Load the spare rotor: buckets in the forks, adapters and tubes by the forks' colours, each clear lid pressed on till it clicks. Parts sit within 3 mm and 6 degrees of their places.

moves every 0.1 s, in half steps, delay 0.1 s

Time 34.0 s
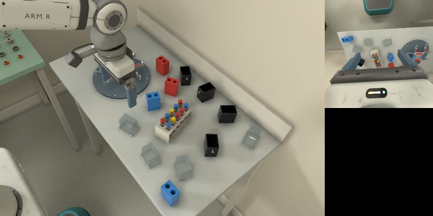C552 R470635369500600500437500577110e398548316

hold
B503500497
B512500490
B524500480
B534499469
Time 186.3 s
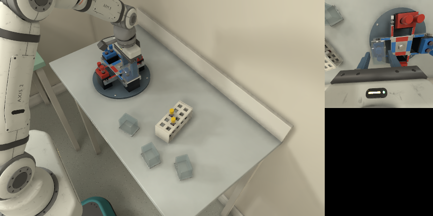C552 R468679437500600500439500580052e432565371

R515438471500490500500
R532450437500478500500
R548474405498466499500
R560494386498458499500
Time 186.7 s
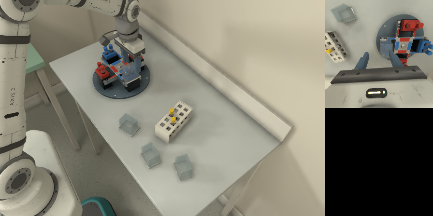C552 R474670426500600500428500570060e432559361

R564500381500454500500
R563504378500454500500
R563504376498454499500
R563504376498454499500
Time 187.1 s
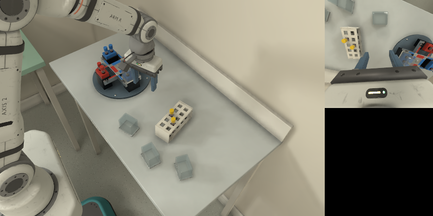C552 R487670401499600500410499543060e434555349

R564504379498454499500
R564504379499454497500
R565506377499454497500
R565504377498454499500
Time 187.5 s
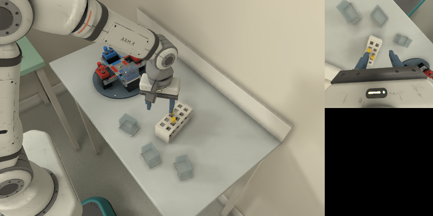C552 R500671376500600500401500511060e437554339

R564506379498454499500
R559518388498456499500
R553532398498462499500
R541552424498472499500
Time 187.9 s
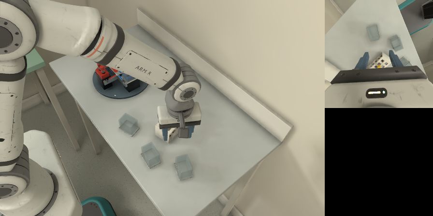C552 R512674353500600500402500481060e444555332

R527566450498482499500
R513566477498490499500
R505556491
R501534498
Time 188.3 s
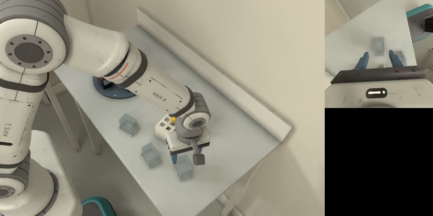C552 R516687346499600500404499472060e454560332

R500514500
hold
hold
R502510501
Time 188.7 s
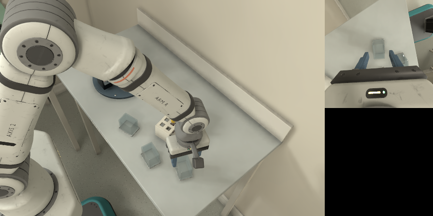C552 R516689346500600500404500472060e455561332

R502520501
R500534500500502500500
R500542500
R500538500
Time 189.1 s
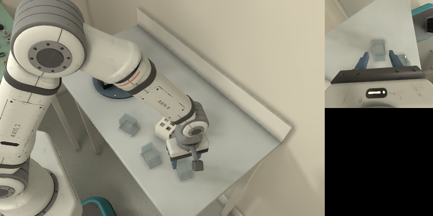C552 R516695346500600500404500473060e459564333

R500528500500500500470
hold
hold
hold
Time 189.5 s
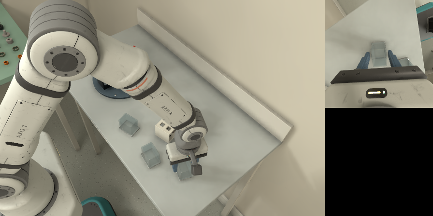C552 R516699346500600500404500473044e461565334

hold
hold
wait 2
R500488500
R500472500
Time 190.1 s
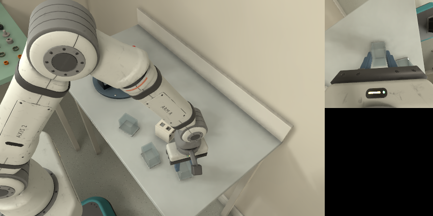C552 R516698346500600500404500473039e461565333

R497446501
R497424503
R496410509
R494404517500498500500
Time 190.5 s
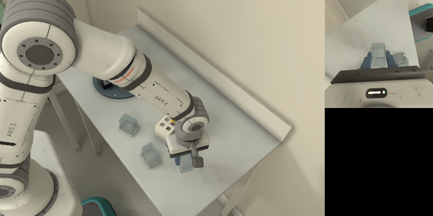C552 R516684347500600500404500473039e452559332

R488402532500496500500
R480406548500496500500
R472428575502494501500
R464454597502492501500
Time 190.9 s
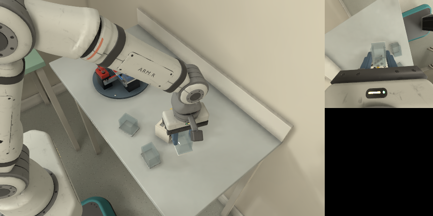C552 R512666356500600500405500470039e439553332

R459476615500490500500
R454490622500488500500
R454498624502488501500
R456500624502488501500
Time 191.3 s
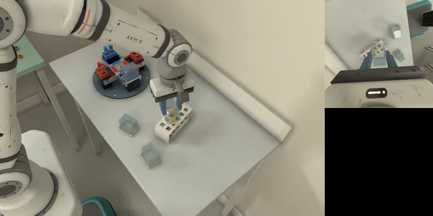C552 R503662381501600499407500463039e436553340

R456498624501488503500
R456498624502488501500
R454498624502490501500
R454498624502490501500
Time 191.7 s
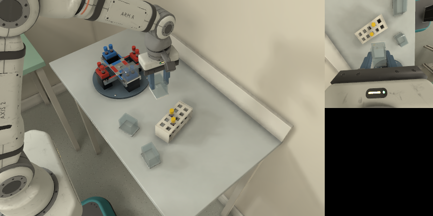C552 R494662406500600499411500455039e436556350

R455498626502488501500
R456498624500488500500
R454498624500490500500
R454498624502490501500
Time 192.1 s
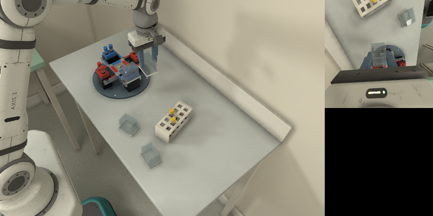C552 R484661432500600499414500448039e435562364

R454498622502488501500
R458498619502488501500
R459504611502490501500
R464512596502492501500
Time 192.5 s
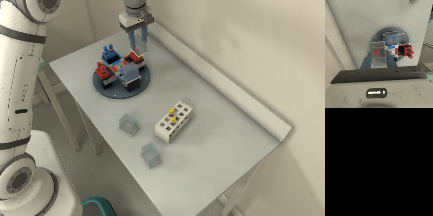C552 R475661456500600500419500442039e435571379

R477526562
R491532531500496500500
R498524510
R499510502
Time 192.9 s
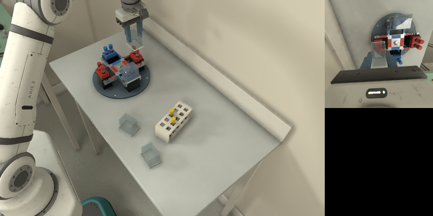C552 R472666465500600499421500439039e435577386

hold
hold
hold
hold
R501508498
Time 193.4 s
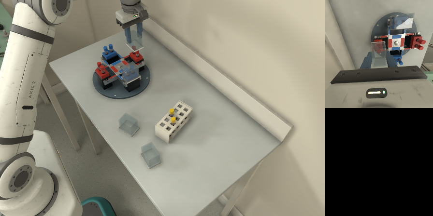C552 R472667465500600500421500439039e435577386

R501518498
R501530498
R501536498
R502538501
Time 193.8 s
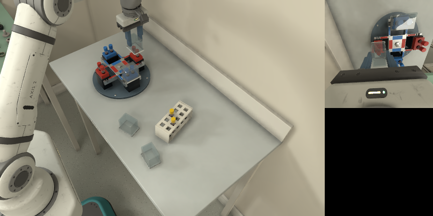C552 R472672465500600500421500439039e436579387

R502534501
R500522500
hold
R498500499
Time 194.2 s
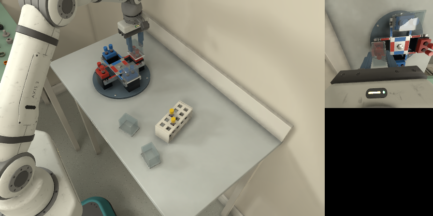C552 R473677465500600500421500439039e436580388

hold
R500500500
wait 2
R500502500
R500504500
R500508500
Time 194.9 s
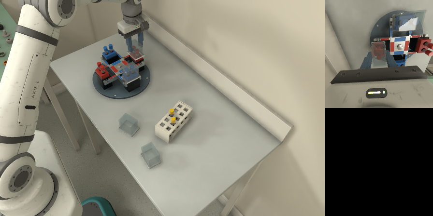C552 R472678465500600500421500439039e437580388

R500508500
R500510500
R500510500
R500512500
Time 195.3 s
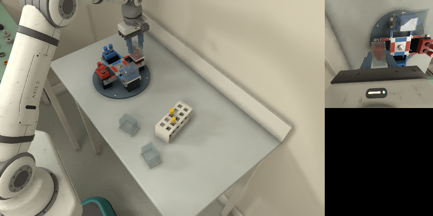C552 R473680465500600500421500439039e437581389

R500512500
R498512499
R498510499
R500510500
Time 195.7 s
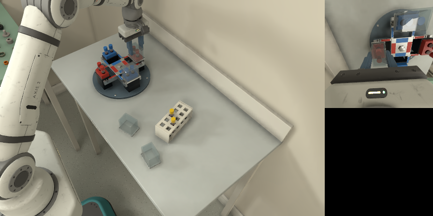C552 R472682465500600500421500439039e437582390

R500514500
R500518500
R500522500
R500528500500502500500
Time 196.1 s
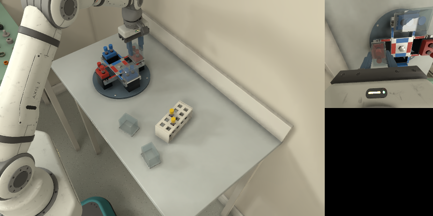C552 R472682465500600500421500439039e437582390

R500532500
R500534500
R501502503500500500500
hold
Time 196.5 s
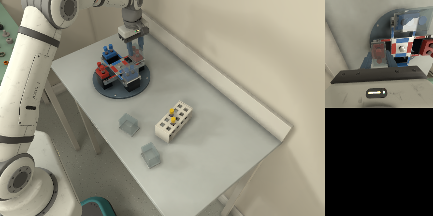C552 R472683465500600500420500439039e437582390

R500502500
hold
hold
hold
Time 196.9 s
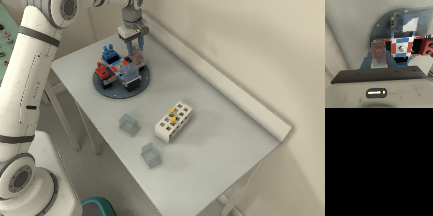C552 R472683465500600500420500439039e437582390

hold
R500502500500500500513
hold
hold
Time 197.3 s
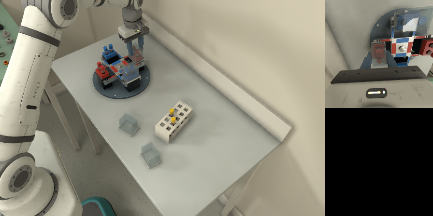C552 R472683465500600500420500439039e437582390

hold
hold
hold
hold
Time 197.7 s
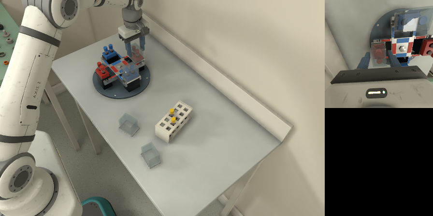C552 R472683465500600500420500439052e437582390

hold
R499486497
R500470496500500500508
R499448485
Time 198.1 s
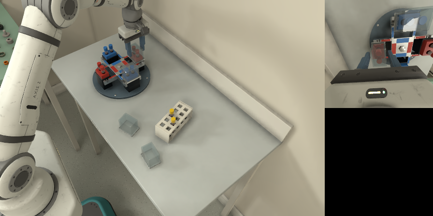C552 R472681465500600500420500439052e437581389

R498436465500496500500
R496450426500492500500
R494474389500488500500
R494494368500484500500
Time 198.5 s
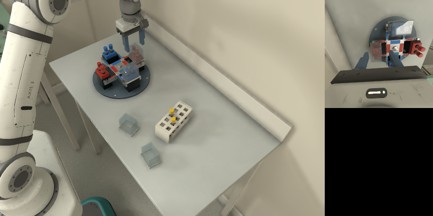C552 R472671455500600500423500436060e434569377

R494502361500484500500
R492506360499484502500
R492504360499484502500
R495504359498484499500
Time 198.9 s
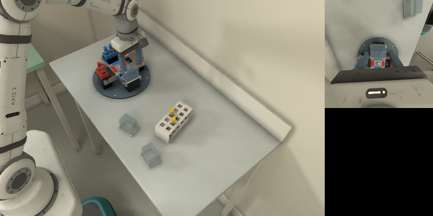C552 R470671426500600501431500428060e430558359

R494506361498484499500
R495518370498484499500
R495532383498486499500
R496552413498490499500
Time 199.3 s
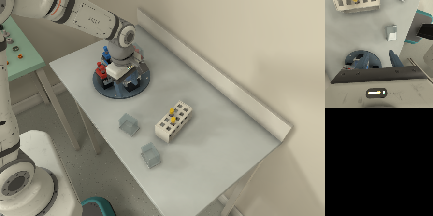C552 R469674398500600501439501421060e425552344

R498566444498494499500
R502566473
R502556490
R501534498
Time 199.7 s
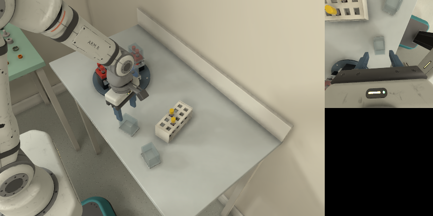C552 R469686388500600500442500418060e430554347

R500514500500500500500
hold
hold
hold
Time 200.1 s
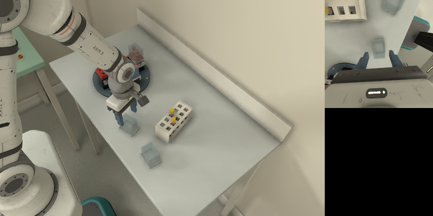C552 R469689388500600500442500418060e431554348

R500508500
R499518497
R499532497
R498540499
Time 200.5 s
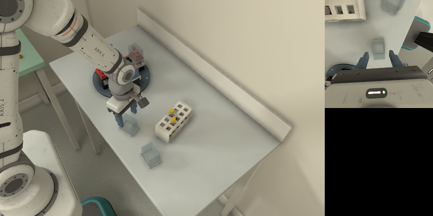C552 R469693387500600500442500418060e434556351

R500538500
R500526500500500500470
hold
hold
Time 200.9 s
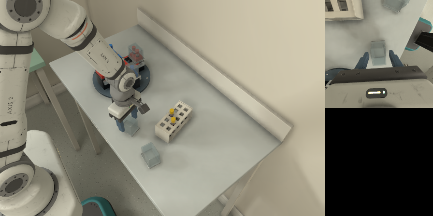C552 R468699387500600500442500418060e437558354

hold
hold
hold
hold
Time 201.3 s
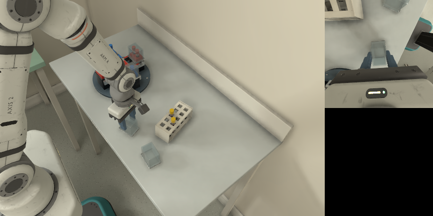C552 R468698387500600500442500418039e437558354

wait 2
R500486500
R500472500
R499446502
R497426503
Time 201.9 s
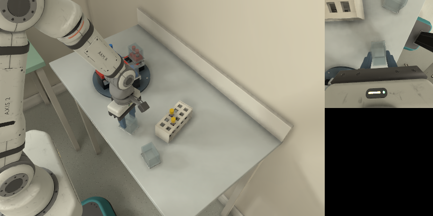C552 R468693387500600500442500418039e434556351

R492408510
R489402517500502500500
R483404534499506502500
R472410552499510502500
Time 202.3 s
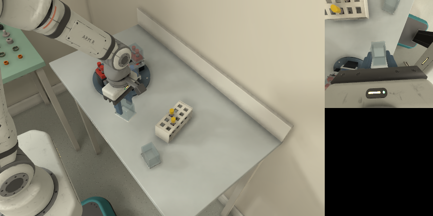C552 R466674391500600500441500419039e422550340

R459432576500512500500
R449456596500516500500
R442478611499518502500
R440488616501518503500
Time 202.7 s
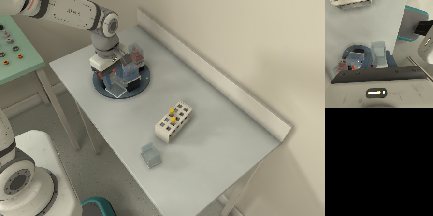C552 R457663410500600499433500426039e418550344

R440494616502518501500
R440496614502518501500
R445502608502518501500
R450510593502516501500
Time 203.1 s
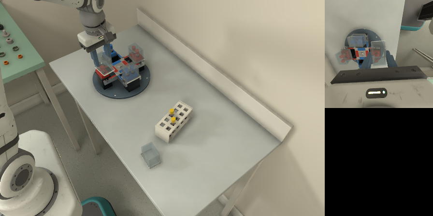C552 R445662433500600500424500435039e418555358

R467522560502510501500
R484532530
R496526511502502501500
R501512503500502500500
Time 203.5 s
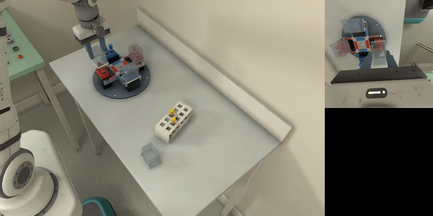C552 R440667442500600500421500439039e418558365

hold
R501500498
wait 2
R501508498
R503516499
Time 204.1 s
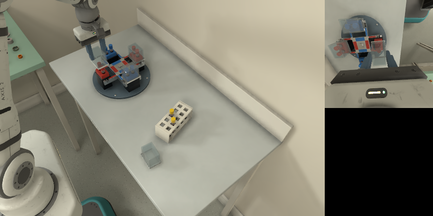C552 R440667441500600500420500440039e418559366

R503528499
R501536498
R501538498
R500534500
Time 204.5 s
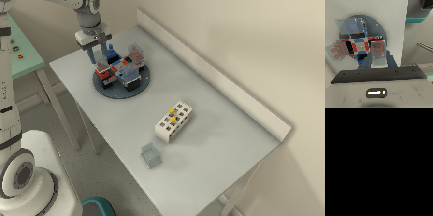C552 R440674441500600500420500439039e419560369

R500522500
hold
hold
R500500500
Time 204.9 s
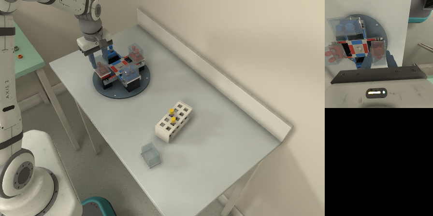C552 R440677441500600500420500439039e419561370

hold
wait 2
R498502499
R497504501
R499508502
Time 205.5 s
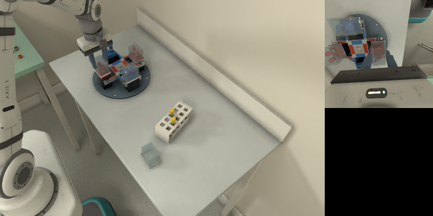C552 R440678441500600500420500439039e419561371

R500510500
R500510500
R500510500
R500510500
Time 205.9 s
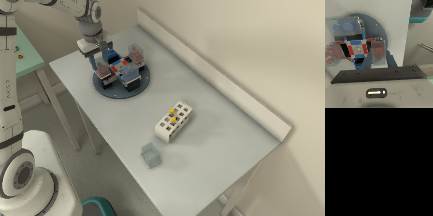C552 R440680441500600500420500439039e420562372

R500512500
R500510500
R500510500
R501512498
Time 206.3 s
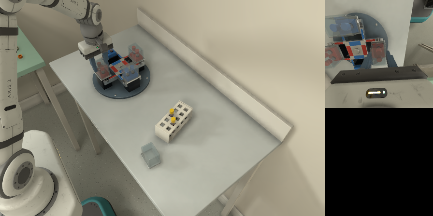C552 R440682441500600500420500439039e420563373

R500516500
R500520500
R500526500
R500530500
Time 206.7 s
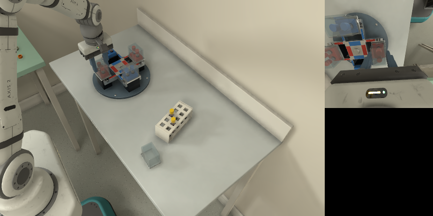C552 R440682441500600500420500439039e420563373

R500534500
R502502501
hold
R500502500
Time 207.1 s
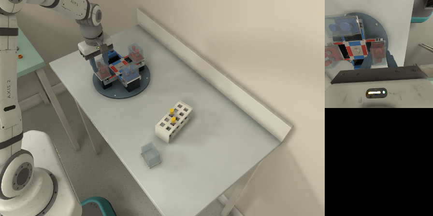C552 R440682441500600500420500439039e420563373

hold
hold
hold
R500500500
